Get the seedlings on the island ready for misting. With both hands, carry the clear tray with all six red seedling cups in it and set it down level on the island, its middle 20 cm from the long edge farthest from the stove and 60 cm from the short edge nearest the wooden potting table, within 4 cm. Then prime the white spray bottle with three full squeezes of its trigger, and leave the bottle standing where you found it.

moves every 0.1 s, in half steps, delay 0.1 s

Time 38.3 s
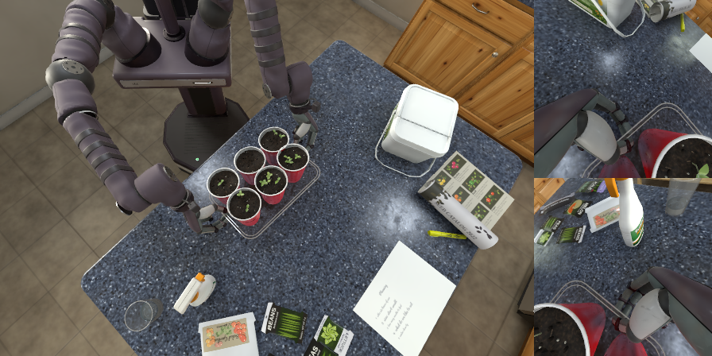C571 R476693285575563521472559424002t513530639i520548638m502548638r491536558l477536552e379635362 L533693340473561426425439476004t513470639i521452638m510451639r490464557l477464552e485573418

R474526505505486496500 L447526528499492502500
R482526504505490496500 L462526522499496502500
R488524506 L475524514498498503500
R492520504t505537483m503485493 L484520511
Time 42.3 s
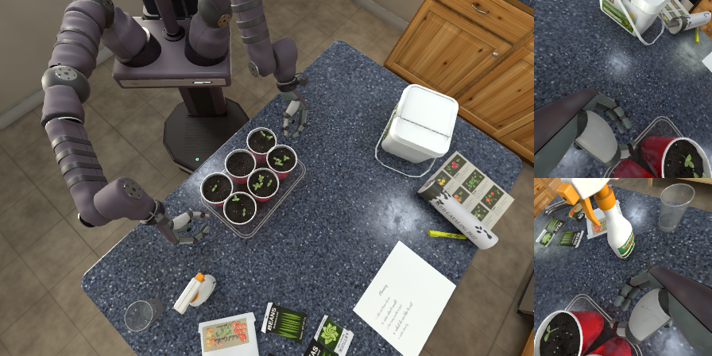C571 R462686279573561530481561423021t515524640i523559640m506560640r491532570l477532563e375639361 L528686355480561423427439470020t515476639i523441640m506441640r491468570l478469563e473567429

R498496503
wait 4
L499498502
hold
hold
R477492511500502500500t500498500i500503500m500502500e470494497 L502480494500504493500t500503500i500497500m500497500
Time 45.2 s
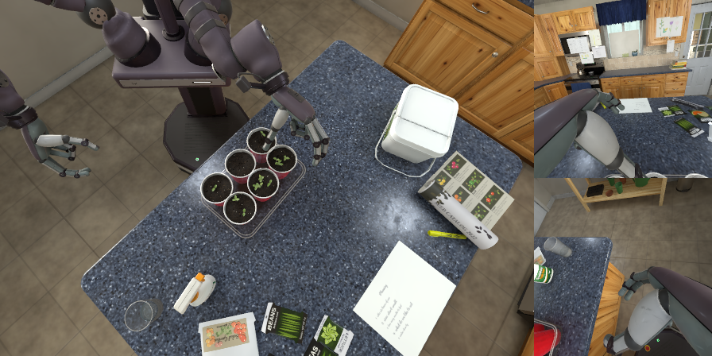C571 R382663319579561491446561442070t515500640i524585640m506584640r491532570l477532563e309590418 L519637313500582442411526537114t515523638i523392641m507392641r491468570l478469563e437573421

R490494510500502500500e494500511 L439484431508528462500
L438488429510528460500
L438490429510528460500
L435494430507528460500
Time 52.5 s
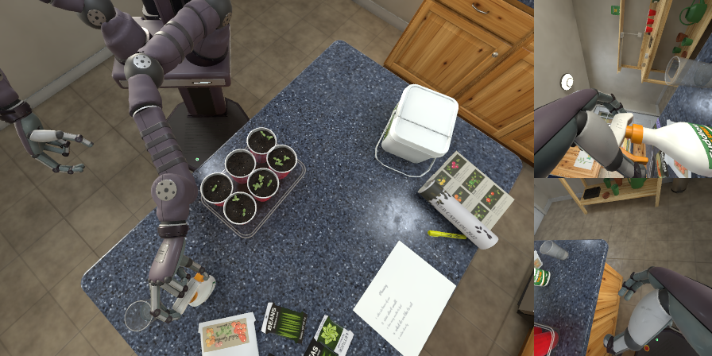C571 R379662321578561490445561443070t515500640i524585640m506584640r491532570l477532563e308589421 L461662233545559433553542573086t515511640i523411641m506410640r491465560l477466553e421641376

L508498506500536500500
L511498506500542500500
L512498507500544500500e556502474
L512498507500546500500e569502471
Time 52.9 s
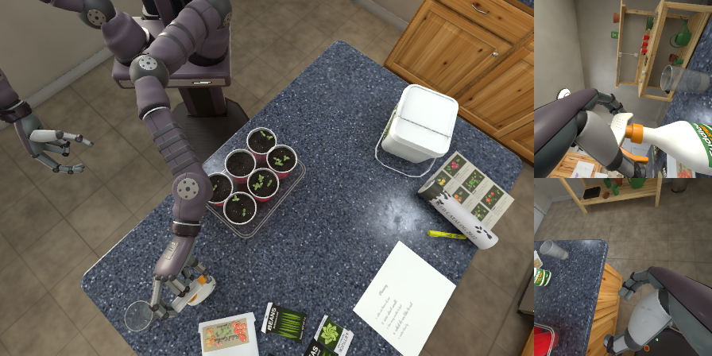C571 R379662321578561490445561443070t515500640i524585640m506584640r491532570l477532563e308589421 L461662233528559424569542558086t515510640i523411641m506410640r491465560l477466553e428641373

L511498506500546500500e576506471
L511498506500546503500e585506473
L511498506500542503500
L509498504500538503500
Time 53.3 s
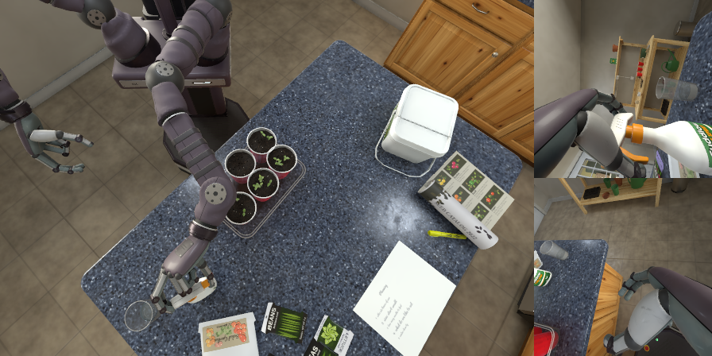C571 R379662321578561490445561443070t515500640i524585640m506584640r491532570l477532563e308589421 L462662233510559420581542541086t515510640i523411641m506410640r491465560l477466553e437641369

L508498503500532500500
L508498503500528500500
L506498505500520500500
L505498506499514502500
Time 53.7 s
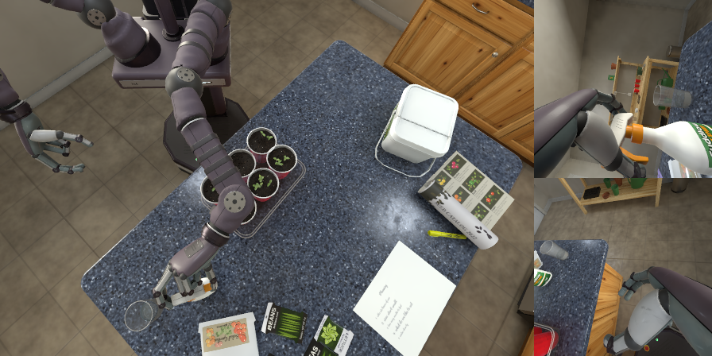C571 R379662321578561490445561443070t515500640i524585640m506584640r491532570l477532563e308589421 L462662233495559420587542526085t515510640i523410641m506410640r491465560l477466553e449642366

L504496505
L502496504500504500500
hold
hold
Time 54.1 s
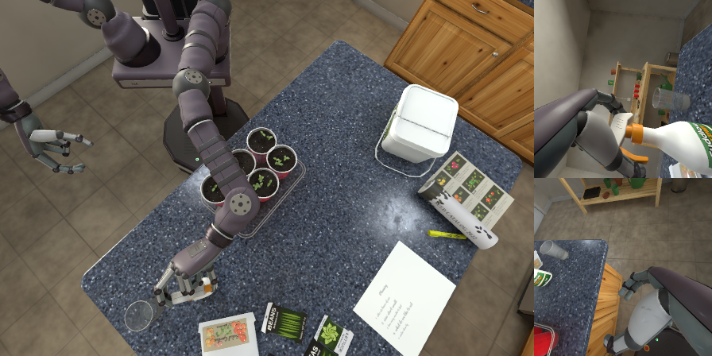C571 R379662321578561490445561443070t515500640i524585640m506584640r491532570l477532563e308589421 L462662234492559420588542522085t515510640i523410641m506409640r491465560l477466553e454643366

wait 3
L500498503
hold
hold
L500498503
hold
hold
Lt499486502i500505500m500508499r500500501l500500501
Lt500471501i499513498m500515497
Lt501455498i499521497m500523495
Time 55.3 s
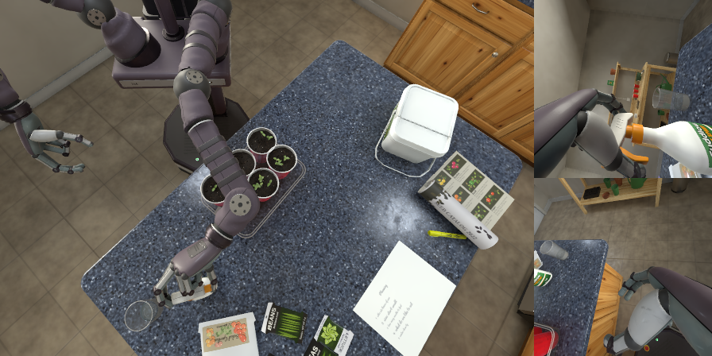C571 R379662321578561490445561443070t515500640i524585640m506584640r491532570l477532563e308589421 L462662234492559420588542522085t515510640i524411641m507410640r491465560l477466553e455643366

Lt501455497i498521497m500524495r500499499l500499499
Lt498459495i499522497m500524495r500499498
Ll500499498
Lr500500498
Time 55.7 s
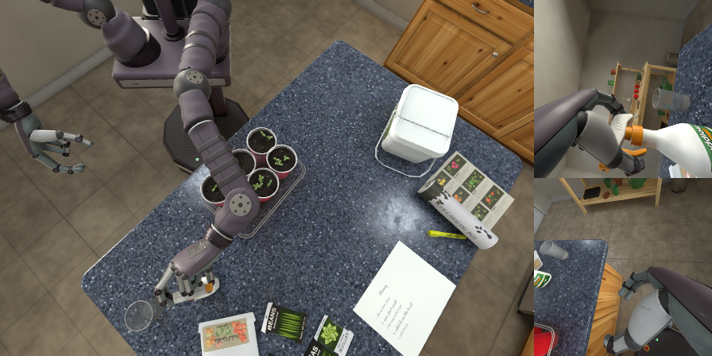C571 R379662321578561490445561443070t515500640i524585640m506584640r491532570l477532563e308589421 L462662234491559420588542522071t517502641i523416640m507414639r491464559l477465553e455643366

Lt497458495i498520497
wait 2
Lt497472498i499513498m500515497
Lt499493501i500503500m500504500
Lt500501500i500498500m500499500
Lt500503500i500496500m500496500
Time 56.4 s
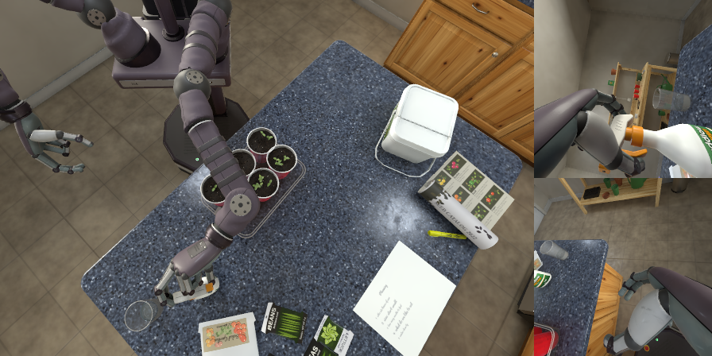C571 R379662321578561490445561443070t515500640i524585640m506584640r491532570l477532563e308589421 L462662234491559420588543522072t517503641i523417640m507415639r491464557l477464552e455643366

Lt501503501i500492500m500492500r500501501l500501501
Lt501504501i500489500m500492500r500502506l501502505
Lt501505500i500490500m499492500r500504508
Lt500505499i500496500m500497501r500503508l500501506
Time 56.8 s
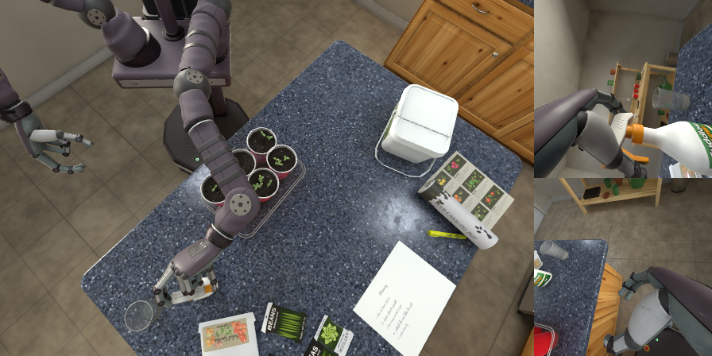C571 R379662321578561490445561443070t515500640i524585640m506584640r491532570l477532563e308589421 L462662234492559420588542522092t516513641i524407641m507406640r491465559l477466554e455643366

Lt499502499i500501500m500500501r500501506l500502505
Lt499498499r500500504l500502505
Lt499495500m500501500r500500503
hold
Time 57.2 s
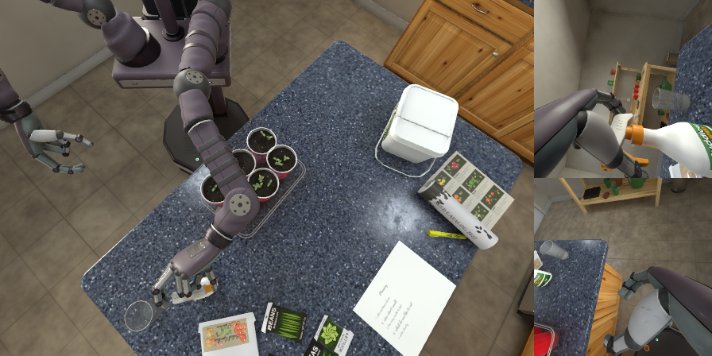C571 R379662321578561490445561443070t515500640i524585640m506584640r491532570l477532563e308589421 L462662234492559420588542522098t515516640i524403640m507403641r491468568l478468561e455643366

Lt500498500
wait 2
Lt500499500
hold
Lt500498500
Lt500499500i500503500m500502500
Li500512500m500512500
Lt500501500i500512500
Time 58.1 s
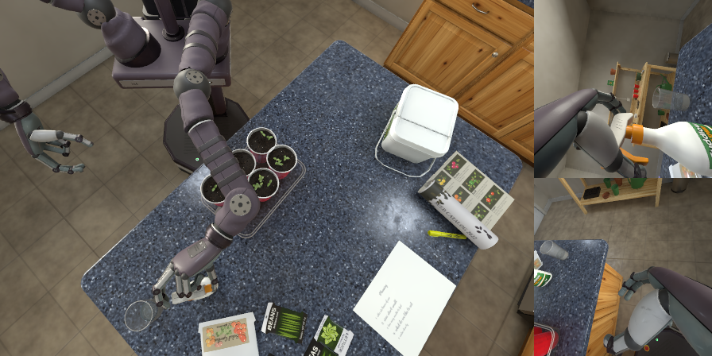C571 R379662321578561490445561443070t515500640i524585640m506584640r491532570l477532563e308589421 L462662234492559420588542522092t515512640i524405640m507405641r491468570l478469562e455643366

Li500512500m500512500
Lt500486502i500502500m500502499r500500499
Lt501467502i499508499m500509498r500499497l500499497
Lt502450499i498516498m499516496r500500496
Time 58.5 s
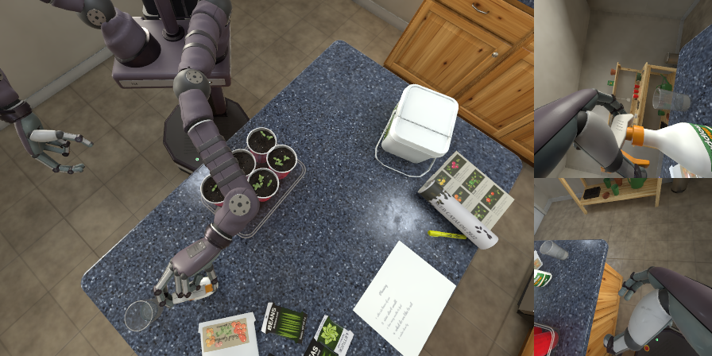C571 R379662321578561490445561443070t515500640i524585640m506584640r491532570l477532563e308589421 L462662234492559420588542522085t515512640i524414641m507412641r491468570l478468562e455643366

Lt501454497i498520497m499521495r500500496l500499497
Lt497461495i499524496m500524494r500499497l500499497
Lt497461495r500499497l500499497
Lt496461495r500499497l500499497
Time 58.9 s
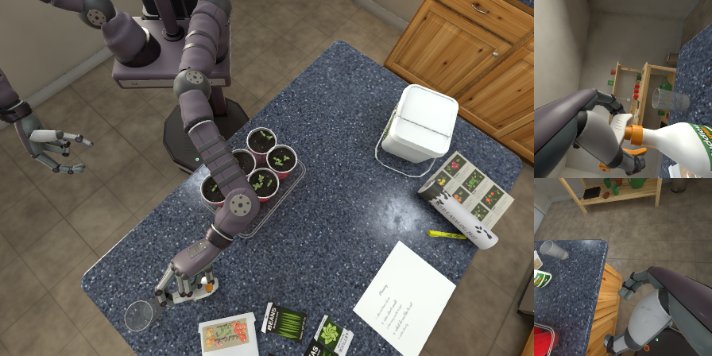C571 R379662321578561490445561443070t515500640i524585640m506584640r491532570l477532563e308589421 L462662234491559420588542522071t519501641i523416640m506415640r491467564l478467558e455643366

Lt496459495i499521496m500521495r500499497l500499497
L502496504r500499497l500499497
hold
Lt496459495i498520497r500499497l500499498
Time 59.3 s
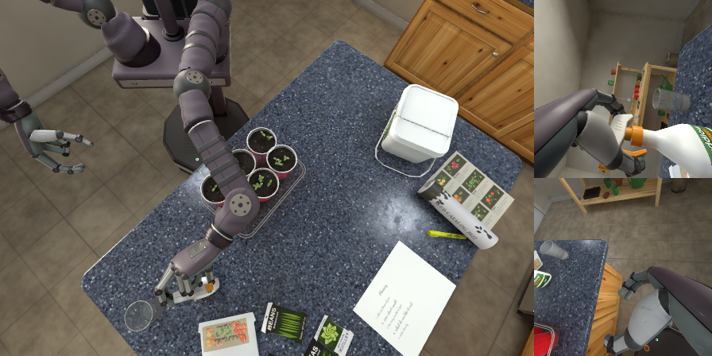C571 R379662321578561490445561443070t515500640i524585640m506584640r491532570l477532563e308589421 L462662234491559420588543522071t518502641i524417640m507415640r491466561l478466554e455643366

hold
L502494504
Lt496459495r500499499
hold
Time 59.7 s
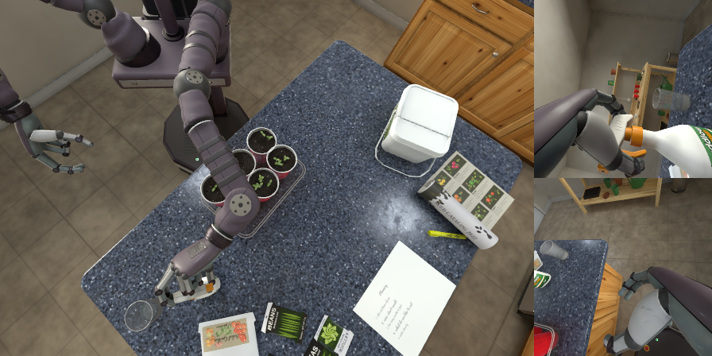C571 R379662321578561490445561443070t515500640i524585640m506584640r491532570l477532563e308589421 L462662234491559420588542522071t517503641i523418640m507415640r491465558l478465552e455643366

hold
Lt498472499i499513498m500513498
L501496506t500493501i500503500m500503500
Lt501501500i500498500m500499500
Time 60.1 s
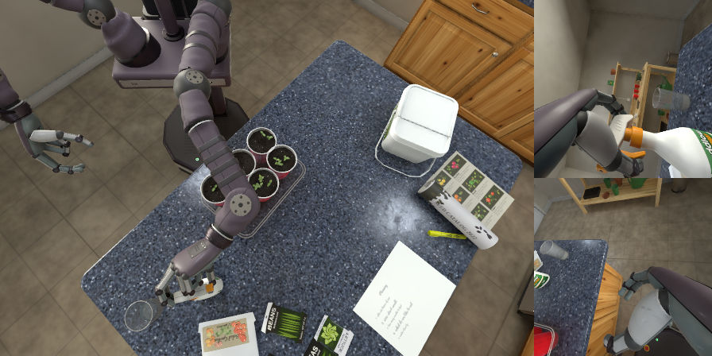C571 R379662321578561490445561443070t515500640i524585640m506584640r491532570l477532563e308589421 L462662234492559420588542522072t515503640i524418640m507415640r491464558l478465552e455643366

Lt501503500i500496500m500497500
Lt502503501i499492500m500492500r500501501l500501501
Lt501504501i499489500m499491500r500502506l500502505
Lt500505500i499489500m499492500r500502506l500502505
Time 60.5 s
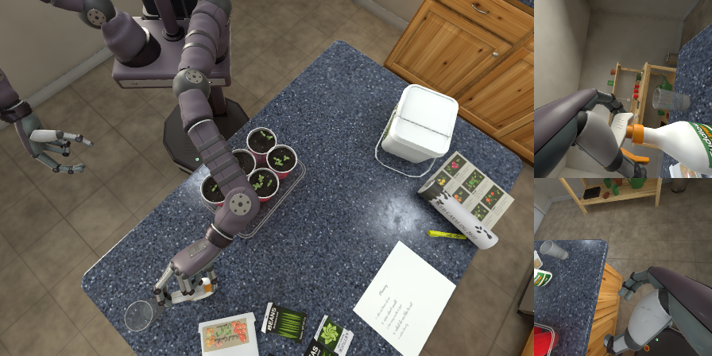C571 R379662321578561490445561443070t515500640i524585640m506584640r491532570l477532563e308589421 L462662234492559420588542522088t516512640i523410641m507408641r491465558l478465553e454643366

Lt499503499i500494500m499497500r500502507l500502506
Lt499498499i501501500m500501500r500501506l500501505
Lr500501505l500501504
Lr500501504
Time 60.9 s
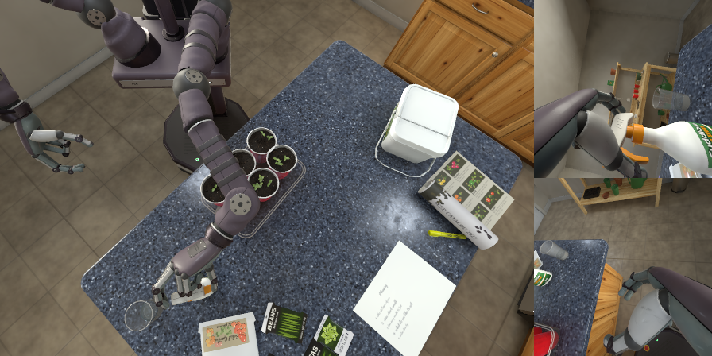C571 R379662321578561490445561443070t515500640i524585640m506584640r491532570l477532563e308589421 L462662234492559420588542522096t515513640i524403641m506403641r491467567l478468561e454643366

Ll500500501
Ll500500501
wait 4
L500498503
hold
hold
Lt500491500i500508500m500508500
Lt500488500i500512500m500512500
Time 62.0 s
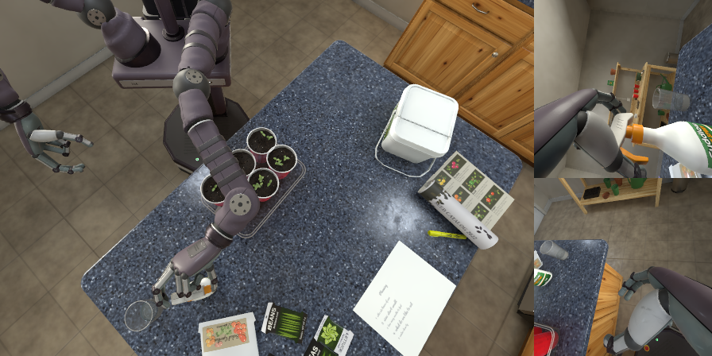C571 R379662321578561490445561443070t515500640i524585640m506584640r491532570l477532563e308589421 L462662234492559420588542522093t515512640i524404641m506404641r491468570l478468563e454643366

Lt500496500i500512500m500512500
L500498503t500498501i499501500m500502500
Lt499480501i499508499m500509498r500499497l500500498
Lt501460499i498515498m500516496r500500496l500500497
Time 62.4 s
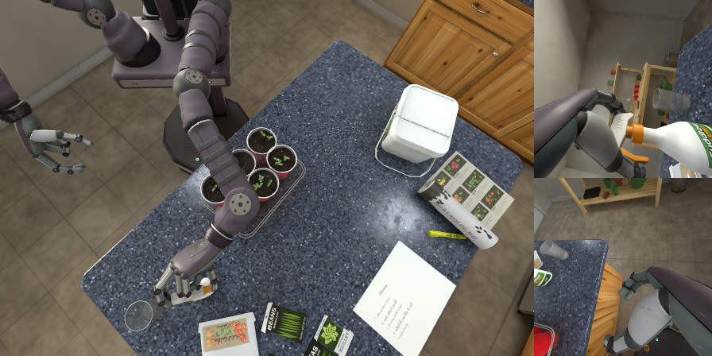C571 R379662321578561490445561443070t515500640i524585640m506584640r491532570l477532563e308589421 L462662234492559420588542522085t515510640i524410641m506409641r491468570l478468563e454643366

Lt502451496i498521497m500521495r500500496
Lt500458496i499521498m500521496r500499496l500499497
Lt498460493i499524496m500525495r500499496l500499497
Ll500499497
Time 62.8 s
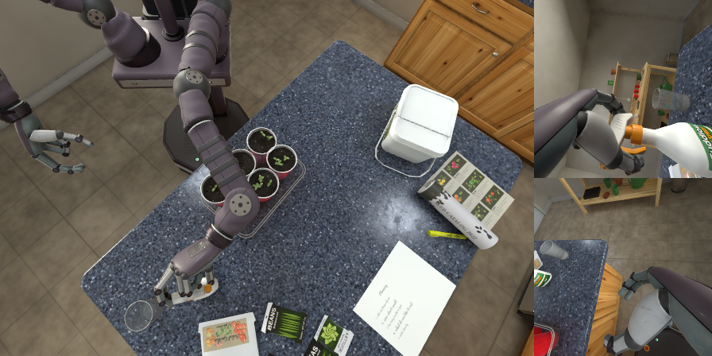C571 R379662321578561490445561443070t515500640i524585640m506584640r491532570l477532563e308589421 L462662234491559420588542522072t518499641i523414640m506412640r491467565l478468559e454643366

Lt497459493r500499497l500499497
Li499522497m500522495r500499497l500499497
hold
Lt496458493r500499497l500499497
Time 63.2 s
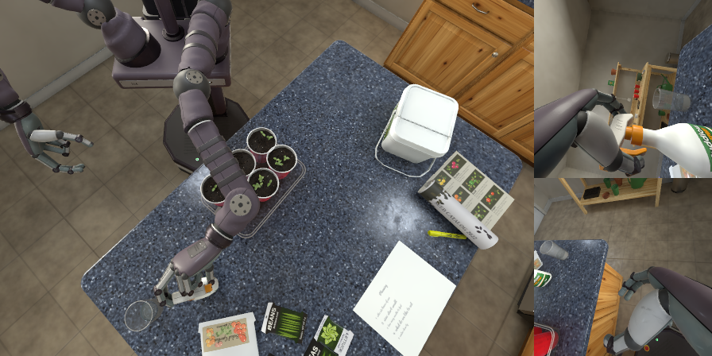C571 R379662321578561490445561443070t515500640i524585640m506584640r491532570l477532563e308589421 L462662234491559420588543522071t518500640i524415640m506413640r491466560l478466555e454643366

hold
hold
L504496505t497458494i498520497m500522496r500498499l499499499
Lt497459494
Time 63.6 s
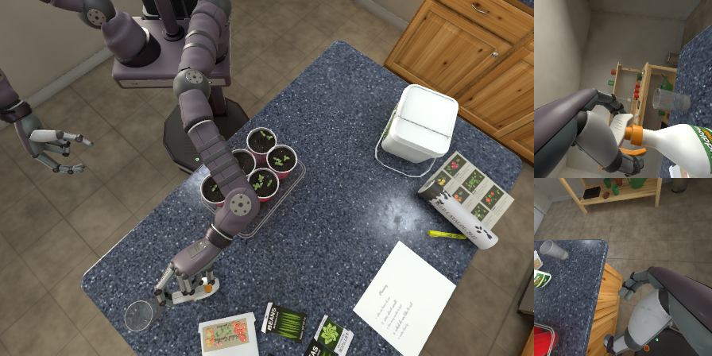C571 R379662321578561490445561443070t515500640i524585640m506584640r491532570l477532563e308589421 L462662234491559420588543522071t517500640i524415640m507413640r491465558l478465552e454643366

Lt496460494m500521496
hold
Lt497461495i499519498
hold
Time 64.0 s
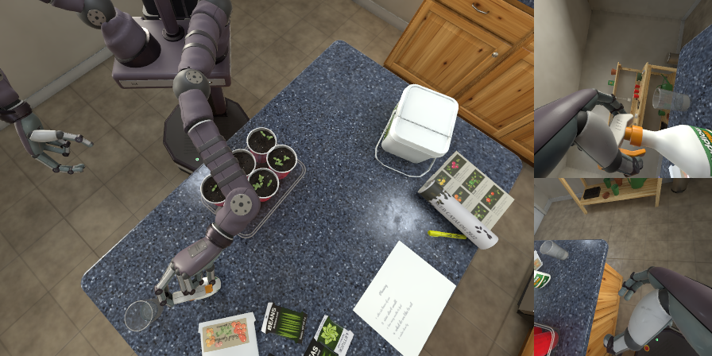C571 R379662321578561490445561443070t515500640i524585640m506584640r491532570l477532563e308589421 L462662234491559420588543522071t515500640i524415640m507413640r491463557l477464552e454643366

L500490503500498500500t498462495m499520496
L500482503500494500500
L498480503500484500500i498518497
L495482504498476499500
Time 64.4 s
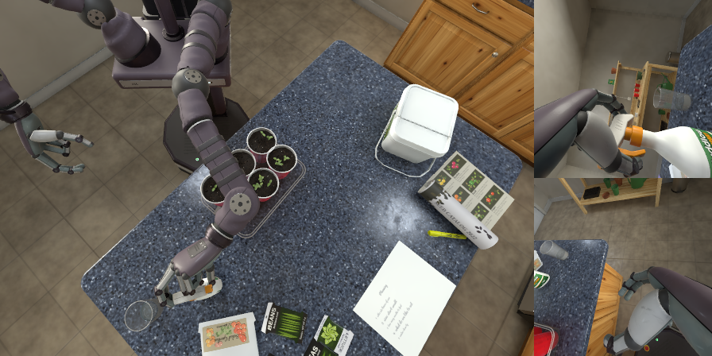C571 R379662321578561490445561443070t515500640i524585640m506584640r491532570l477532563e308589421 L462661234493559420587543524072t515501640i524415641m507413640r491463557l477464552e454643366

L492488504498466499500
L492492504501460498500e414494519
L492492504501454498500
L493494502500452500500
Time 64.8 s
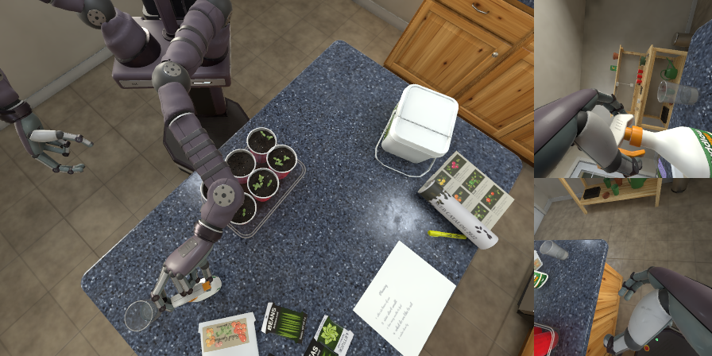C571 R379662321578561490445561443070t515500640i524585640m506584640r491532570l477532563e308589421 L462660234508559420581543540072t514500640i524415640m507413640r491463557l477464552e441640368

L492494501498452499500
L492494501498452499500
L492496501498454499500
L494494501500456500500
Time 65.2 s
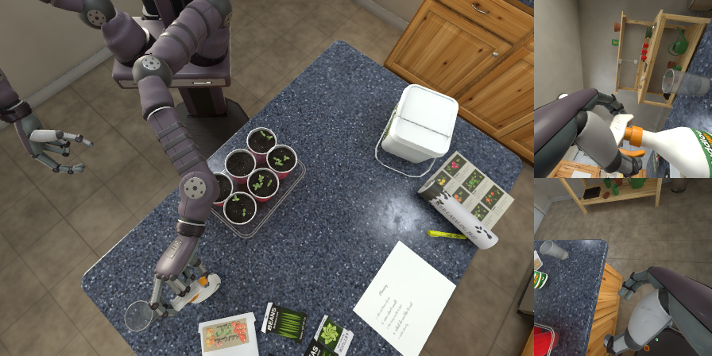C571 R379662321578561490445561443070t515500640i524585640m506584640r491532570l477532563e308589421 L461660233532559426565543563072t514500640i524415640m507413640r491463557l477464552e426640374

L496494499500462500500
L497496500501468498500
L497502500500476497500
L498510503
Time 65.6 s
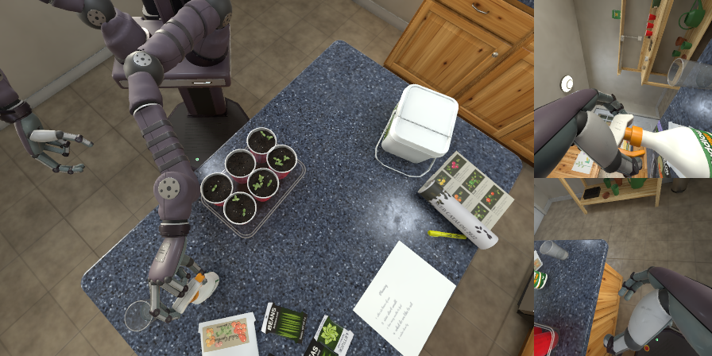C571 R379662321578561490445561443070t515500640i524585640m506584640r491532570l477532563e308589421 L461660233546560434552542574072t514500640i524415640m507413640r491463557l477464552e422639376

L499512504498492499500
L502506504t500462495
hold
L502496504500500500500
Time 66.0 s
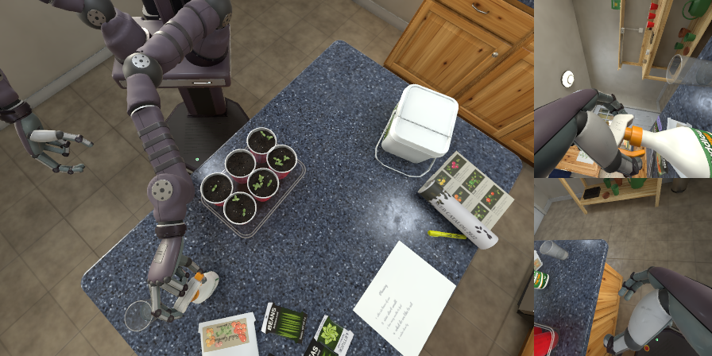C571 R379662321578561490445561443070t515500640i524585640m506584640r491532570l477532563e308589421 L461662233549559436549542576072t514500640i524415640m507413640r491463557l477464552e421641376

hold
hold
L502498501t500475499i499512499m500514498
Lt500494500i500503500m500503500
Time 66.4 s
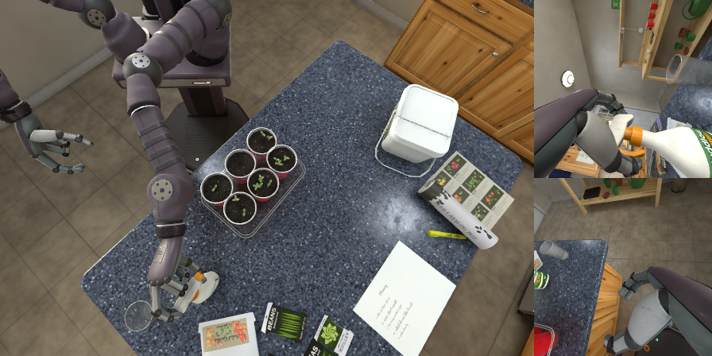C571 R379662321578561490445561443070t515500640i524585640m506584640r491532570l477532563e308589421 L461662233549559436549542576072t514501640i524415640m507413640r491463557l477464552e421641376

Lt500501500i500498500m500499500
L502498504t500503500i500496500m500496500
Lt500505500i500495500m500495500r500501501l500501501
Lt501514499i499484500m499484500r500502506l501502505
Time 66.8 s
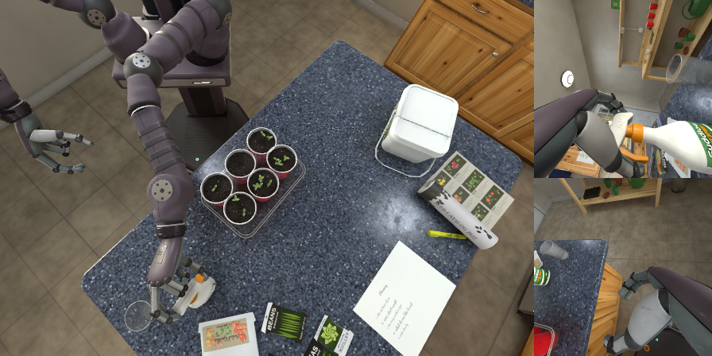C571 R379662321578561490445561443070t515500640i524585640m506584640r491532570l477532563e308589421 L461662233549559436549542576085t514508640i525409641m507407640r491463557l477464552e421641376

Lt501518497i499477499m499478499r500504508l501503507
Lt501513497i499483499m499485499r500504508l501503507
Lt500503499i500497500m500499500r500502506l500501505
Lr500500504l500500504
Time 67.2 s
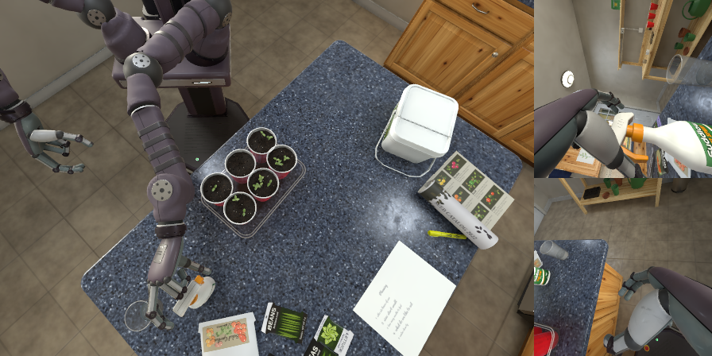C571 R379662321578561490445561443070t515500640i524585640m506584640r491532570l477532563e308589421 L461662233549559436549542576114t515525637i523388640m506388640r491468566l478468559e421641376

L501496506r500500503l500500502
L494488515i500502500e487496508
L484476525e475490514
L474464538
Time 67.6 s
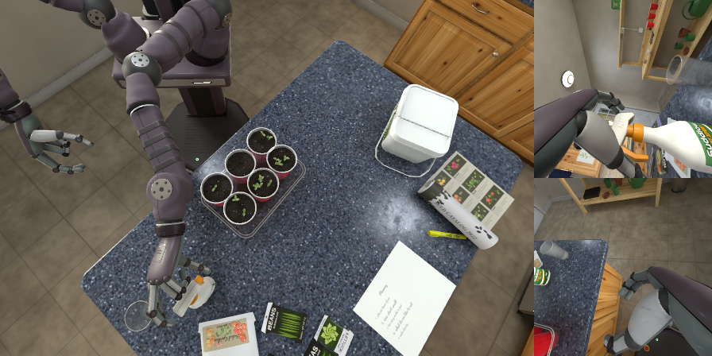C571 R379662321578561490445561443070t515500640i524585640m506584640r491532570l477532563e308589421 L461661234549559436549542576114t515524638i524392641m506392641r491468570l478468562e420641377

L467456548t500499500
L462446554l500500501
L460440558
L461434556
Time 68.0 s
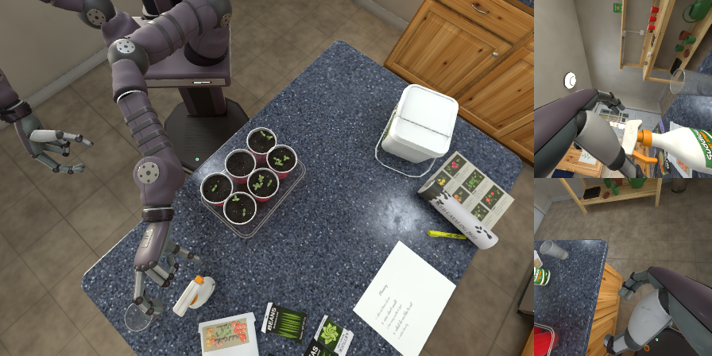C571 R379662321578561490445561443070t515500640i524585640m506584640r491532570l477532563e308589421 L455654242548559435550543576114t515523638i524393641m506392641r491468570l478468563e412636382

L465432554
L472434544e476444542
L478442536e485452534
L484456525
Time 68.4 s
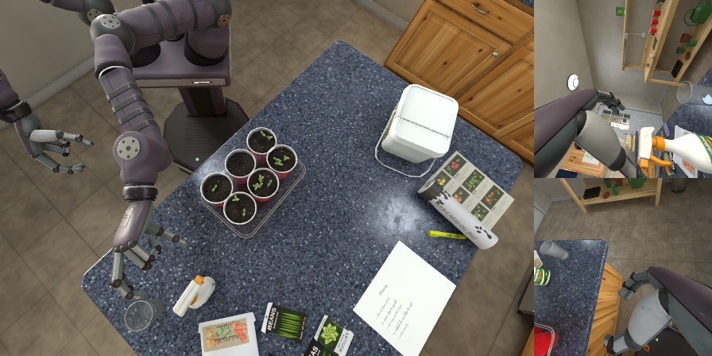C571 R379662321578561490445561443070t515500640i524585640m506584640r491532570l477532563e308589421 L449643250548559435550543576114t515523638i524393641m506392641r491468570l478468563e405626391

L491468518
L494482511
L500490507
hold
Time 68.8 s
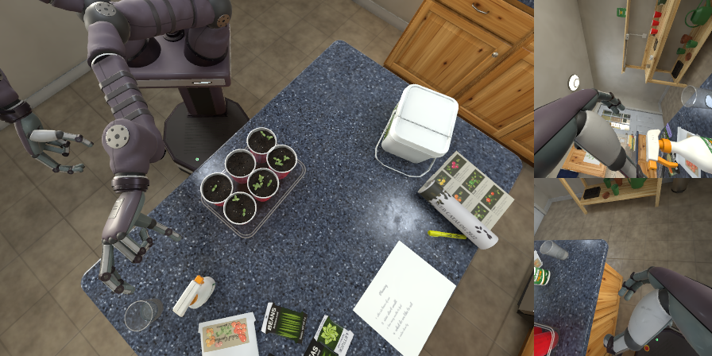C571 R379662321578561490445561443070t515500640i524585640m506584640r491532570l477532563e308589421 L447638252549559435549542576114t515523638i524393641m506392641r491468570l478468563e404621394

hold
hold
hold
hold
